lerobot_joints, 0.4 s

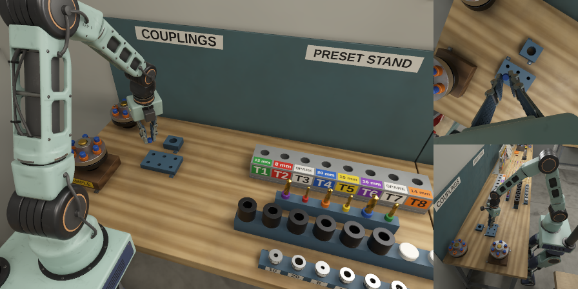R joints -5 22 -5 117 18 34 -58, 491 45 125, 14 14 -98, 69 -72 0, 17. Torso joints 405. Base. Camera -225 -414 797, 72 21 -66, 28 -96 -1
{"j1.pos": -5.2, "j2.pos": 22.0, "j3.pos": -5.2, "j4.pos": 117.1, "j5.pos": 18.0, "j6.pos": 34.0, "j7.pos": -57.7, "grip.pos": 12, "t1.pos": 405.0, "forward.pos": 0.0, "left.pos": 0.0, "turn_left.pos": 0.0}

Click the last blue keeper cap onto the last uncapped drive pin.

{"j1.pos": -10.5, "j2.pos": 29.3, "j3.pos": -2.1, "j4.pos": 102.1, "j5.pos": 14.8, "j6.pos": 40.9, "j7.pos": -55.5, "grip.pos": 0, "t1.pos": 405.0, "forward.pos": 0.1, "left.pos": 0.1, "turn_left.pos": 0.0}
